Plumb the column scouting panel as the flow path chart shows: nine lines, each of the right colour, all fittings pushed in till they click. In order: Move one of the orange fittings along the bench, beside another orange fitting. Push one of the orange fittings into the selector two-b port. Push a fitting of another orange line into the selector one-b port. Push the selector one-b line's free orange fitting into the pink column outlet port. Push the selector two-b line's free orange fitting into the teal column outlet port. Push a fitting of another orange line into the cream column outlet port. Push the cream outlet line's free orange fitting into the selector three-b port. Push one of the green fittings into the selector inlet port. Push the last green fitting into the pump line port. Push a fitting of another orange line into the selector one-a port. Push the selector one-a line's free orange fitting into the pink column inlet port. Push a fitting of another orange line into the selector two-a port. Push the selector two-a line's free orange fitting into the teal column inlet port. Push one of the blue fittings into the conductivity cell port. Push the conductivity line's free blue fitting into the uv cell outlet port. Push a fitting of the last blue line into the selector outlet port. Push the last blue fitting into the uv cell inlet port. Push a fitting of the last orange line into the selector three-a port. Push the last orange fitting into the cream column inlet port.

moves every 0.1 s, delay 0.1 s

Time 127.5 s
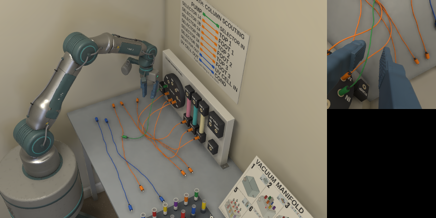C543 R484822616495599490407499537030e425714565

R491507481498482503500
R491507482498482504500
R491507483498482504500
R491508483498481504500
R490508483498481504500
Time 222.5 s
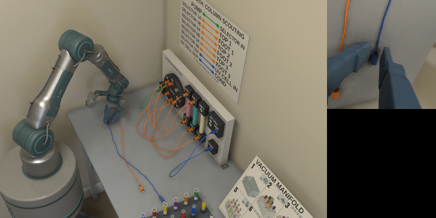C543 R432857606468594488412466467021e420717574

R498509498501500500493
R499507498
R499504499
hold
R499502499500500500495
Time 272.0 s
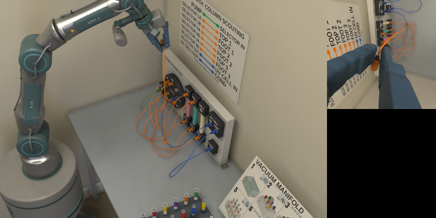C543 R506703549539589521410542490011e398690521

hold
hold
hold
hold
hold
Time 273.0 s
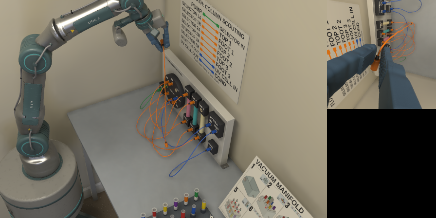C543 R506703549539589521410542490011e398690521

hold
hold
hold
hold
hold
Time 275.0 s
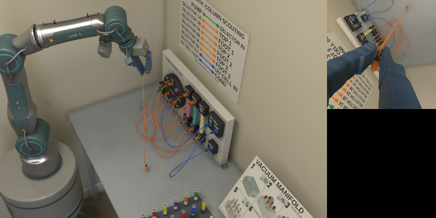C543 R488724538532593517409525533011e377687517

R479538502499513509500
R480539505499513508500
R481540508500513508500
R482541511500513508500
R483541515499513507500
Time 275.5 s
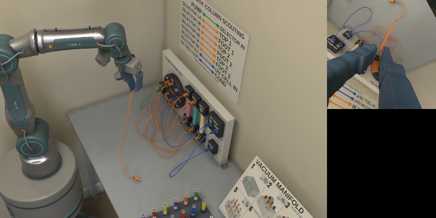C543 R478745539519598510417511555011e373687517

R485542518499513507500
R488542522499513506500
R490542526499513506500
R493540530499511505500
R497540532500510504500
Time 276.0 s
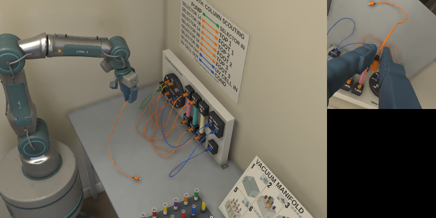C543 R471769550508600503433503574011e378687518

R502538535500509503500
R506537537500508502500
R510534539500507501500
R514532540500507501500
R517529541500506501500
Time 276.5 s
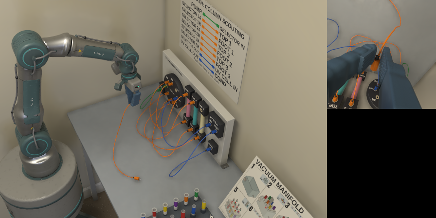C543 R474791571503600500447501585011e398691531

R520528541501505501500
R523526540501504501500
R527524540
R530521539501501499500
R532519538
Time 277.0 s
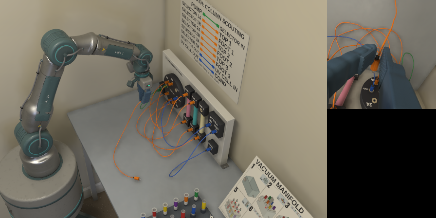C543 R485805591500600499453501588011e414699544

R534517537
R535515534
R533510528
R528506522
R521502515
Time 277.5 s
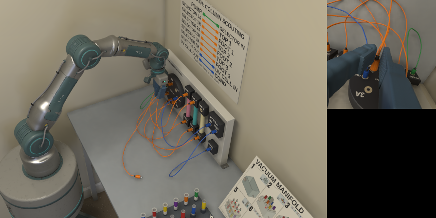C543 R504815611500600499454501589011e433717560

R515500508
R508498503
hold
hold
hold
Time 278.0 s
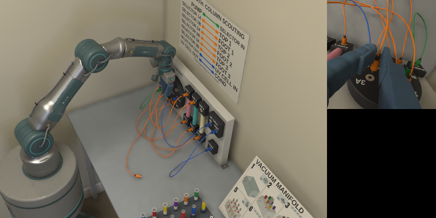C543 R510816614501600500454500589011e436720562

hold
hold
hold
R498499500
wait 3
R503498500500500501500
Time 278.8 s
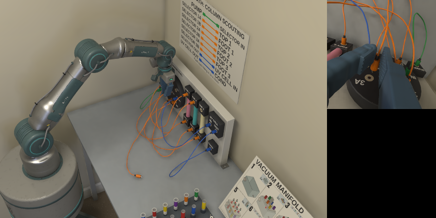C543 R509816614501600500454500589011e436720562

R507498500
R506499501
R502498501
R500498500
hold
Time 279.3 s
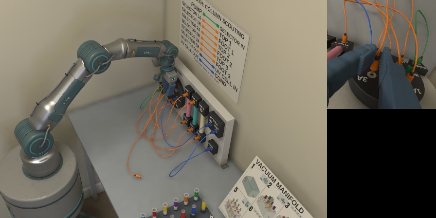C543 R512815615500600500454500589011e438723562

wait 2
R500499501
R502499502500499500500
R503499502
R503499502
R503498501
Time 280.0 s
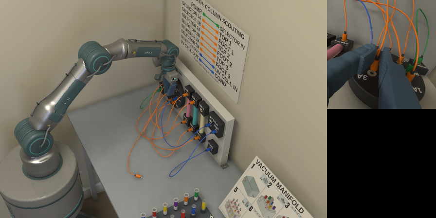C543 R513816616500600500453500588011e439724563

R503498502
R504499502
R504500502
R502499501
hold
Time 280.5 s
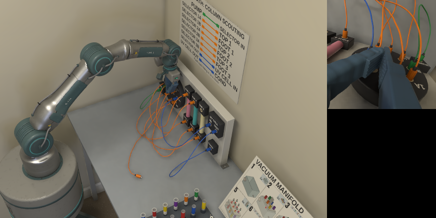C543 R515816617500600500453500588000e440726564

hold
R499499499500500500519
hold
hold
hold
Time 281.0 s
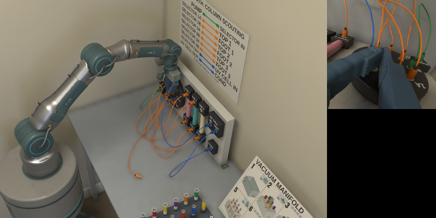C543 R515816617500600500453500588019e440727564

hold
hold
hold
hold
hold
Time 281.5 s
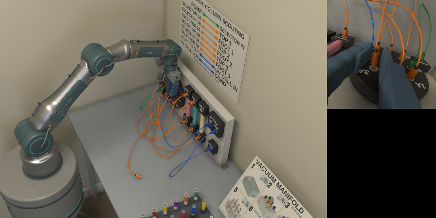C543 R515816617500600500453500588019e440727564

hold
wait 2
R499499500501500499500
R499501500504498495500
R499504499506495490500
R498505498508494488500
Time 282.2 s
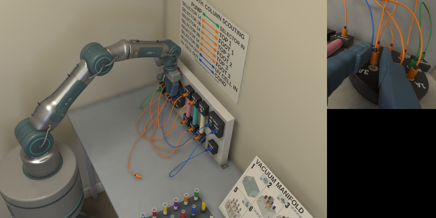C543 R516817617504600503451499587019e437722562

R499505499508494488500
R500505498508494488500
R500505498508494487500
R500504497509494487500
R501503497508494488500
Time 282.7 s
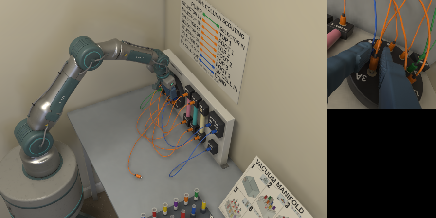C543 R516820616526595519441500581019e430712556

R501502497505497493500
hold
hold
R499498500500500500496
hold
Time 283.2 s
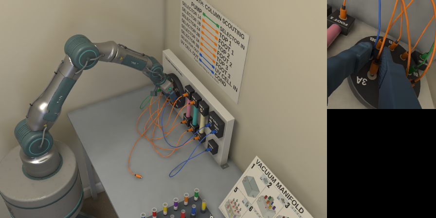C543 R516821616533591526438500578019e429711554

R499498499500500500481
hold
hold
hold
hold
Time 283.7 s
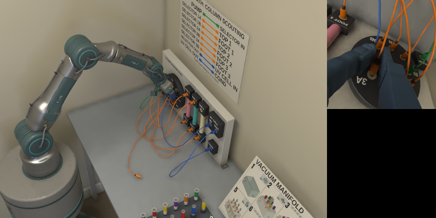C543 R516821616533591526438500578012e429711554

R498497499496503505500
R497495499493506510500
R497494499491507511500
R497494499492507511500
R497494499493507511500
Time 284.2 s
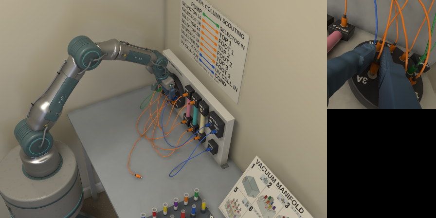C543 R515819616520597513445500584012e432715558

R497495500494506510500
R499495501495505508500
R500496501496504507500
R502497502497502505500
R504497502498501503500
